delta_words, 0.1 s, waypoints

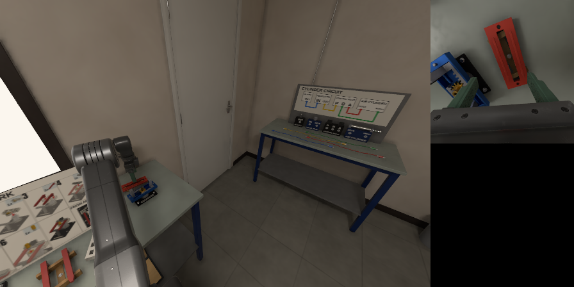R -495 620 700, 0 100 -1, -41 1 91, 84. Base. Camera 713, 0 49 87, 100 0 0

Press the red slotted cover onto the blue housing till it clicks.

R left 13 down 27 away 6 ccw 8 B500500500
